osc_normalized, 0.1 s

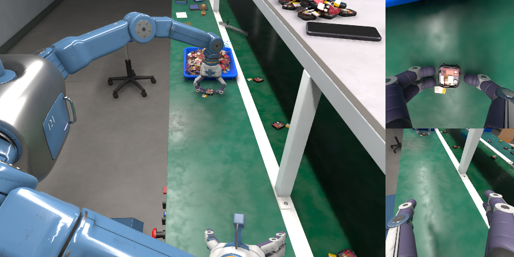R 623 -310 898, 31 75 -59, 95 -27 16, 126, tips 0 -75 146, 12 74 147, -12 74 147. L 632 509 750, -2 0 -100, 97 -24 -2, 47, tips 0 33 129, 12 -32 131, -12 -32 131. Camera 502 -649 1448, 4 79 -61, 100 -5 0

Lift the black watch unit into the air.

[0.000, 0.000, 0.000, 0.000, 0.000, 0.000, -1.00, 0.000, 0.000, 0.000, 0.000, 0.000, 0.000, 0.000, 0.000, 0.000, 0.000, 0.000, 0.000, 0.000, 0.000, 0.000, 0.39, 0.000, 0.000, 0.000, 0.000, 0.000, 0.000, 0.000, 0.000, 0.000]
